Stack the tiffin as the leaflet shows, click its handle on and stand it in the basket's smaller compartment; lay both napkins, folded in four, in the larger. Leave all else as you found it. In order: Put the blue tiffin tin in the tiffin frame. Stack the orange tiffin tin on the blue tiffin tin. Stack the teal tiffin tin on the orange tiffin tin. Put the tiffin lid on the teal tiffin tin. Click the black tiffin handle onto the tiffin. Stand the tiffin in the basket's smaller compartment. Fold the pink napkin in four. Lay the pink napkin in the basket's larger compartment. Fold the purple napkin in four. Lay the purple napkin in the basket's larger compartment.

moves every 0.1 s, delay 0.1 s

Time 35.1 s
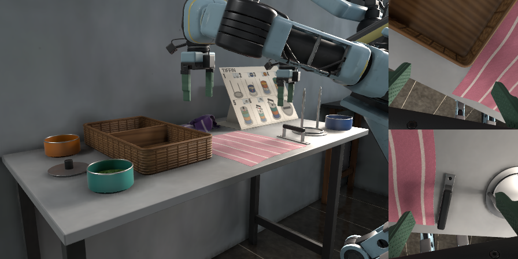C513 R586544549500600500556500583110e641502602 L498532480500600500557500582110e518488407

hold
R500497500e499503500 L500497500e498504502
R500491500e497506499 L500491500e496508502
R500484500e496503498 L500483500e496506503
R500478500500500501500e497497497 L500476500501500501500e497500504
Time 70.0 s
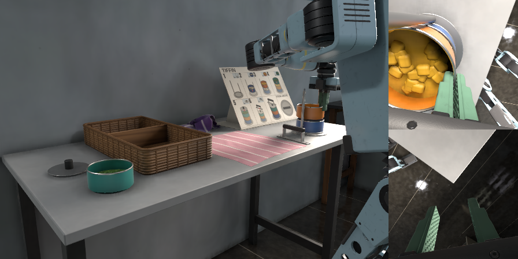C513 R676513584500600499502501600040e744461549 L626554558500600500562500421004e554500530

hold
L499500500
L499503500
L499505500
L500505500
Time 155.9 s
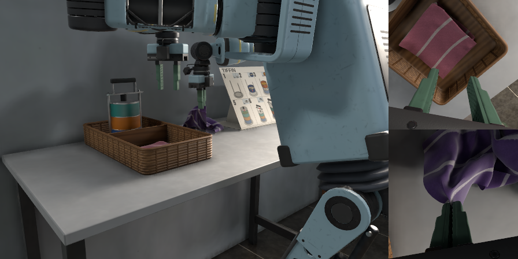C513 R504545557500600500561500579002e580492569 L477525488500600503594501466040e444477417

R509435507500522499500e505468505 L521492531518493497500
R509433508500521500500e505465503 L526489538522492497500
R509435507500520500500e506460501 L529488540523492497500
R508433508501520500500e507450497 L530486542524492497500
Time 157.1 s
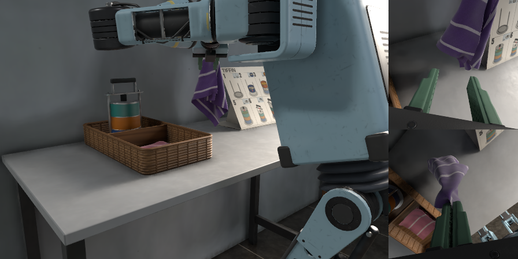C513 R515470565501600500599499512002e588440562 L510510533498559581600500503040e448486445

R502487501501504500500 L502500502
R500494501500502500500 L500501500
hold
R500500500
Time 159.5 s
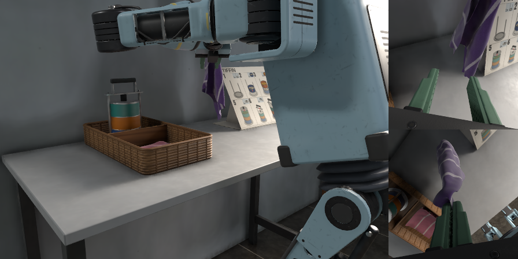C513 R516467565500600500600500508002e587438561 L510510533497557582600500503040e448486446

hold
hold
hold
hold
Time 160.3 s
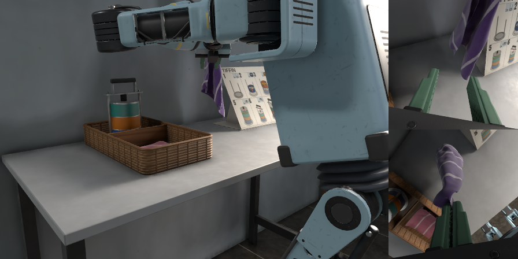C513 R516467565500600500600500508002e587438561 L510510533497557582600500503040e448486446

hold
hold
hold
hold
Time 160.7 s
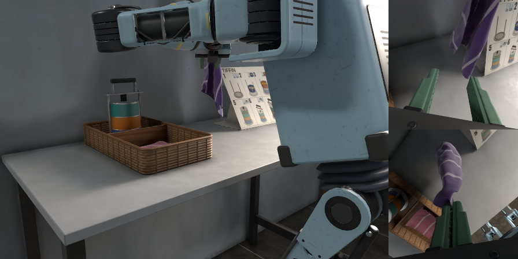C513 R516467565500600500600500508002e587438561 L510510533497557582600500503040e448486446

hold
hold
hold
hold
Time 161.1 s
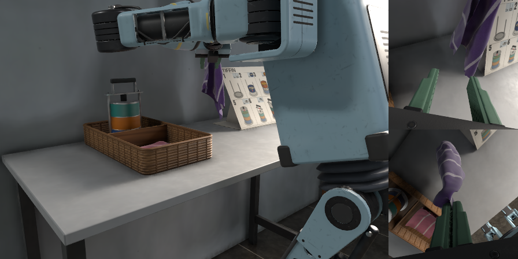C513 R516467565500600500600500508002e587438561 L510510533497557582600500503040e448486446

hold
hold
hold
hold
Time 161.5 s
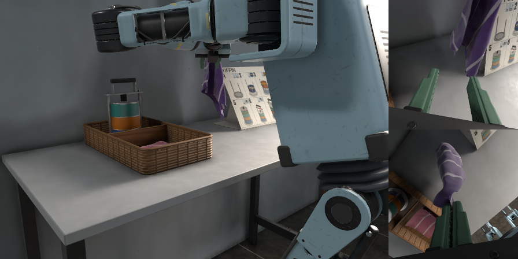C513 R516467565500600500600500508002e587438561 L510510533497557582600500503040e448486446

hold
L500500500500500500490
L502503502501498500500
L504507504502495500500
L507513508502491500500
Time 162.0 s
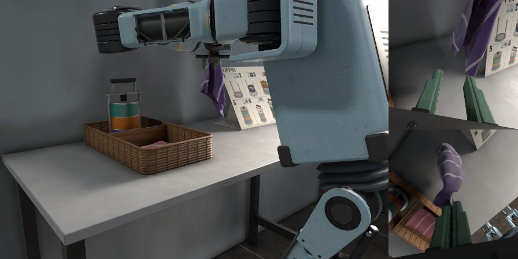C513 R515467565500600500600500508002e587438561 L511511534495557582600500505030e448487446

L509516510503487501500
L510518511504485501500
L510517510505486501500
L508514508504489500500
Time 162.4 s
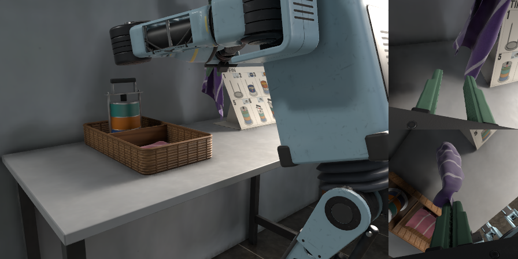C513 R516467565501600500600499508002e587438561 L514517538480553583597500524030e455494459

L505509505502493500500
L502504502501496500500
hold
hold
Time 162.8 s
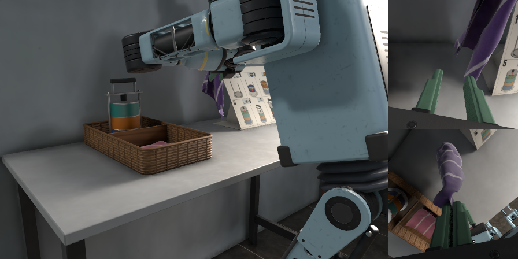C513 R516467565500600500600500508002e587438561 L516521540472550582594499533030e460499466

hold
L498504506499502500494
L494508513499505500500
L491513520499507500500
L489515523498507500500e494498492
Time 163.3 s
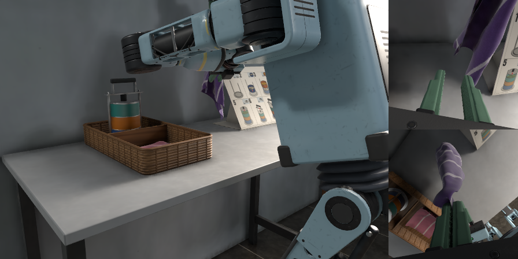C513 R516467565500600500600500508002e587438561 L515522543474551582595500530024e460499465

L490514523498507500500
L491510522499506500500
L494506519
L496502515
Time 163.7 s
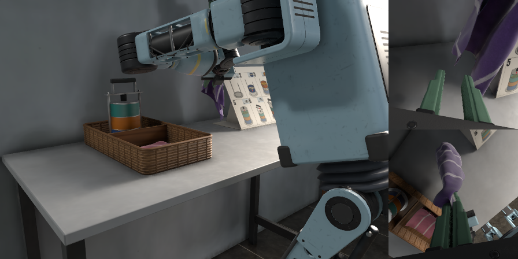C513 R516467565500600500600500508002e587438561 L511528552482553583598501521024e458499462

L497500512500501500500
L496500510
L493500506
L491500502
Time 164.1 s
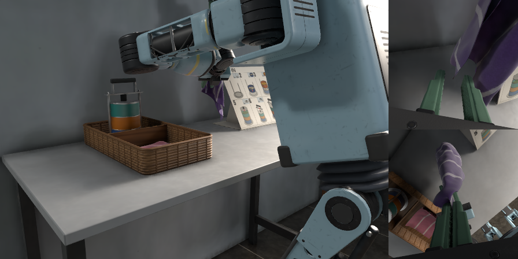C513 R516467565500600500600500508002e587438561 L510529558484553583598501519024e459499464

L490500500e495495495
L491500500e496495495
L494501503
L497500507
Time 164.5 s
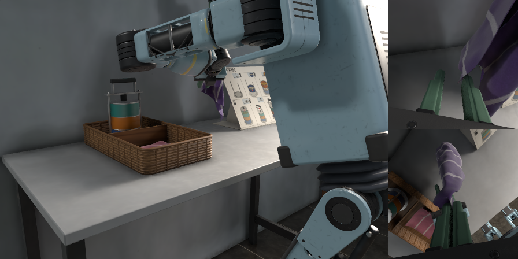C513 R515467565501600500600499508002e587438561 L506529559484553583598501519024e457498462

L499502507
L500501506
hold
L500500501
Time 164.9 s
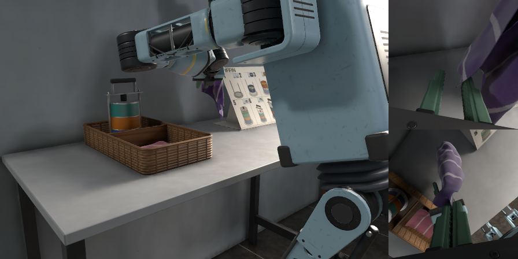C513 R515467565501600500600499508002e587438561 L505529562484553583598501519024e458498463

hold
L500500500500500500476
hold
hold
hold
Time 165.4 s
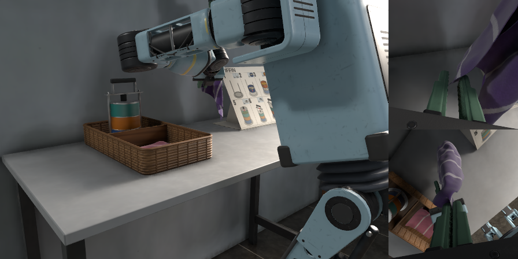C513 R516467565500600500600500508002e587438561 L505529562484553583598501519008e458498463

hold
hold
hold
hold
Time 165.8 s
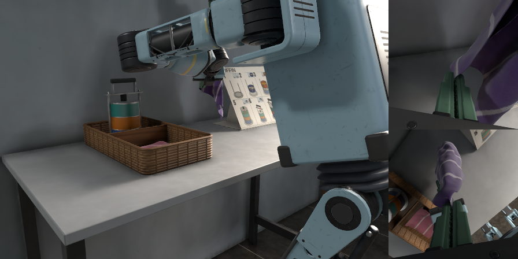C513 R516467565500600500600500508002e587438561 L505529562484553583598501519002e458498463

hold
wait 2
R503501499500496500500 L500499497498502499500
R507501499500492500500e509495502 L500499492495504499500
R513502497499486500500e517494505 L500497486491507500500
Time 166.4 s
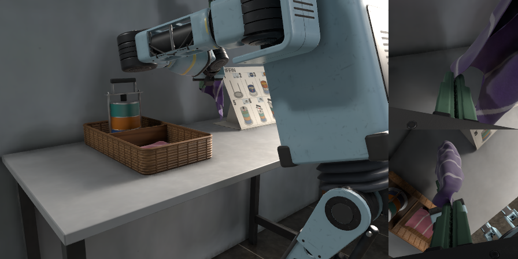C513 R516467565500600500599499511002e588438561 L505529561485554583598500518002e458498463

R518503496498481499500e519499509 L501496480488510499500
R521504495498477499500e520503512 L501495477486511498500
R522506495498475499500e521504512 L500495475485512498500
R523506495498475499500e524499509 L500493474485513499500
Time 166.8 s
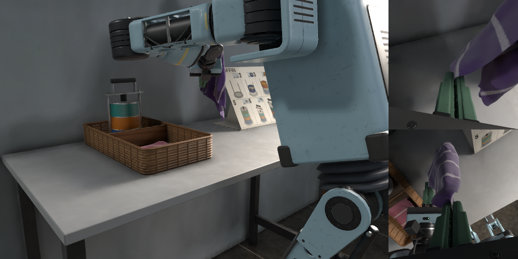C513 R524468563501600499591499541002e598438566 L505527552497568573600501503002e452487456

R524508495498475499500e523499508 L500492473485513500500
R524508495498475499500e522502509 L500489473485513501500
R524514496498475498500 L500490472484513502500
R523512496499474499500 L499486473485513503500
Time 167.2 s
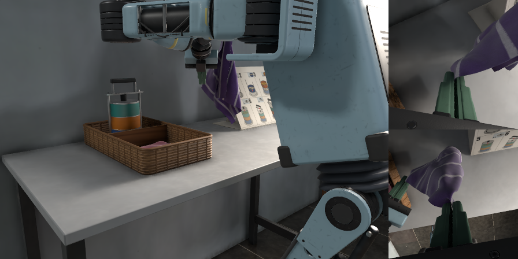C513 R533472561502600498573500568002e605438568 L505524542508581558599500487002e450480452

R523514496499474499500 L498487472484513503500
R523514496499475498500 L499484473485513504500
R522516495499475498500 L501483474485513505500
R521517494499475498500e515510507 L503483475485512506500
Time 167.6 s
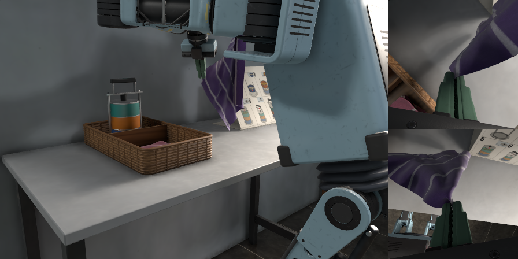C513 R543477559504600499542499591002e614443573 L504518530512592538595500468002e450471449

R520518493499475498500e515509506 L503481477486512506500
R519518492499475498500 L503480477486513507500
R518518492499474499500 L504480477486513507500
R517519491499474499500 L506482478487512508500
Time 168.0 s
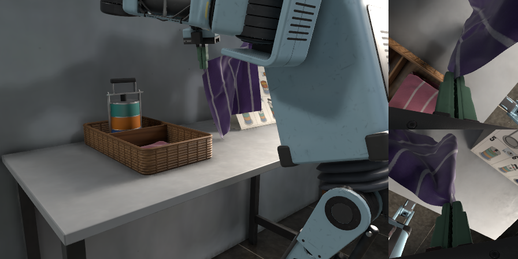C513 R552485556507600500506499600002e620448576 L505510520509598517587501451002e452464451

R516518490499475498500 L506482479488512509500
R515516489500475498500 L507483479488513509500e513478512
R514516489500475499500 L508483481488513509500e515477513
R513515488500476499500 L509484482489512510500e517474512
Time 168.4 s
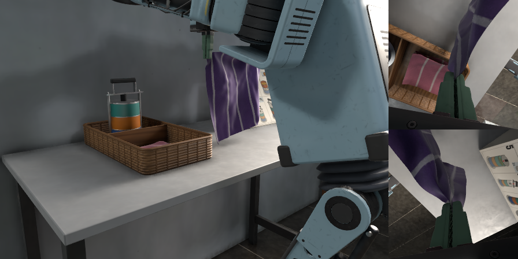C513 R559493551508600503468500595002e624453578 L507502511498600498576501435002e457455456

R512514490500479499500 L508485484490510509500e517473509
R509511492500484499500 L506489488492508506500e515476504
R506506495500489499500 L503492492495505504500e510483501
R503504497500494499500 L501498496498503502500e505493501
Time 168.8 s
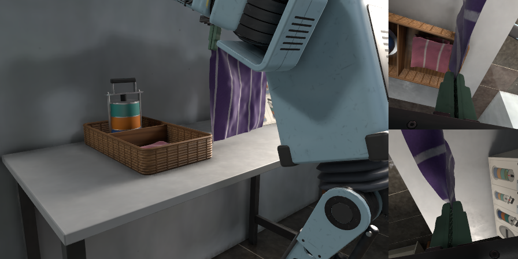C513 R564499547508599506439500579002e626457579 L511495504483597485565500424002e464443459

L500499499
L500499500500500500500
hold
hold
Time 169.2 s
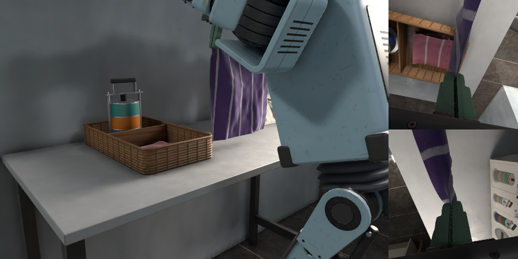C513 R564500546508599507436500577002e626457579 L511495503481597484563500423002e465442459

hold
hold
hold
hold
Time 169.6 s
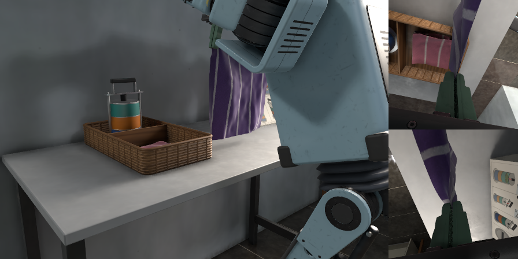C513 R564500546508599507437500577002e626457579 L511495503482597484564499423002e465443459

hold
hold
hold
hold
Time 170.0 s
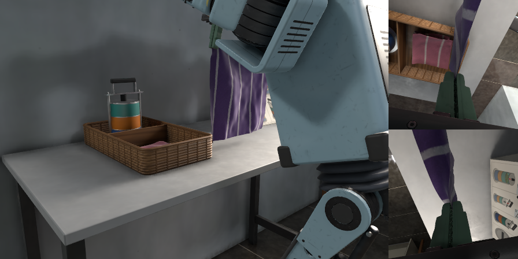C513 R564500546508599507437500577002e626457579 L511495503482597484564499423002e465443459

hold
hold
hold
hold
